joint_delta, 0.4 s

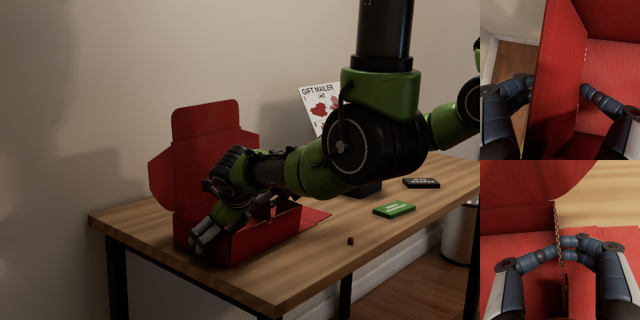R joints -6 -5 76 62 -44 39, 553 -108 41, 71 3 -70, 5 -100 0, 0, tips 0 -7 128, 12 7 129, -12 7 131. L joints -13 -7 83 36 -44 77, 500 115 20, 49 15 -86, 11 -99 -11, 46, tips 0 36 132, 12 -27 130, -12 -27 131. Torso joints 777. Base. Camera -264 811 501, 67 -69 -27, -72 -70 1

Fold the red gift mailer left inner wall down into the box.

R502505489504498499501t500512494i500486492m500481482 L501502497501499499463t500474489i500515494m500517493 B500500500
